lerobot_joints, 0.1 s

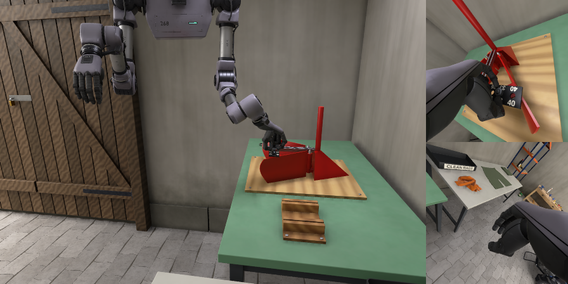R joints 8 5 124 4 -94 3, 474 -290 395, 0 -1 -100, 100 0 0, 27, tips 15 26 125, 22 68 126, 5 68 125, -13 68 121, -33 69 109. L joints -1 -4 76 -38 -89 114, 351 344 131, 1 -1 -100, 31 -95 1, 12, tips 15 -28 108, 23 -65 110, 5 -44 74, -11 -40 66, -27 -37 59. Torso joints 733. Base. Camera 1425 -64 516, -95 14 -29, 15 99 -3
{"right_j1.pos": 7.7, "right_j2.pos": 5.3, "right_j3.pos": 123.7, "right_j4.pos": 4.3, "right_j5.pos": -94.3, "right_j6.pos": 2.9, "right_grip.pos": 28, "right_thumb_x.pos": 14.6, "right_thumb_y.pos": 25.8, "right_thumb_z.pos": 124.7, "right_index_x.pos": 22.3, "right_index_y.pos": 67.6, "right_index_z.pos": 125.6, "right_middle_x.pos": 5.0, "right_middle_y.pos": 67.9, "right_middle_z.pos": 125.5, "right_ring_x.pos": -12.7, "right_ring_y.pos": 68.4, "right_ring_z.pos": 121.4, "right_little_x.pos": -32.6, "right_little_y.pos": 68.5, "right_little_z.pos": 108.9, "left_j1.pos": -0.9, "left_j2.pos": -4.1, "left_j3.pos": 76.4, "left_j4.pos": -38.4, "left_j5.pos": -88.8, "left_j6.pos": 114.2, "left_grip.pos": 12, "left_thumb_x.pos": 15.2, "left_thumb_y.pos": -27.8, "left_thumb_z.pos": 108.1, "left_index_x.pos": 22.5, "left_index_y.pos": -65.3, "left_index_z.pos": 109.8, "left_middle_x.pos": 5.0, "left_middle_y.pos": -43.7, "left_middle_z.pos": 73.8, "left_ring_x.pos": -11.3, "left_ring_y.pos": -40.2, "left_ring_z.pos": 65.7, "left_little_x.pos": -27.0, "left_little_y.pos": -37.4, "left_little_z.pos": 59.5, "t1.pos": 732.5, "forward.pos": 0.0, "left.pos": 0.0, "turn_left.pos": 0.0}

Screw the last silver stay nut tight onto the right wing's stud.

{"right_j1.pos": 7.7, "right_j2.pos": 5.3, "right_j3.pos": 123.7, "right_j4.pos": 4.4, "right_j5.pos": -94.4, "right_j6.pos": 2.9, "right_grip.pos": 29, "right_thumb_x.pos": 14.8, "right_thumb_y.pos": 25.8, "right_thumb_z.pos": 124.7, "right_index_x.pos": 22.6, "right_index_y.pos": 68.2, "right_index_z.pos": 125.6, "right_middle_x.pos": 5.0, "right_middle_y.pos": 67.9, "right_middle_z.pos": 125.5, "right_ring_x.pos": -13.0, "right_ring_y.pos": 68.6, "right_ring_z.pos": 121.9, "right_little_x.pos": -32.8, "right_little_y.pos": 68.1, "right_little_z.pos": 108.9, "left_j1.pos": 7.6, "left_j2.pos": -2.3, "left_j3.pos": 68.2, "left_j4.pos": -27.6, "left_j5.pos": -103.1, "left_j6.pos": 137.0, "left_grip.pos": 12, "left_thumb_x.pos": 15.2, "left_thumb_y.pos": -27.0, "left_thumb_z.pos": 108.1, "left_index_x.pos": 22.4, "left_index_y.pos": -65.3, "left_index_z.pos": 109.8, "left_middle_x.pos": 5.0, "left_middle_y.pos": -44.1, "left_middle_z.pos": 73.0, "left_ring_x.pos": -11.5, "left_ring_y.pos": -40.1, "left_ring_z.pos": 65.2, "left_little_x.pos": -27.2, "left_little_y.pos": -37.3, "left_little_z.pos": 59.6, "t1.pos": 732.5, "forward.pos": 0.1, "left.pos": 0.1, "turn_left.pos": 0.0}
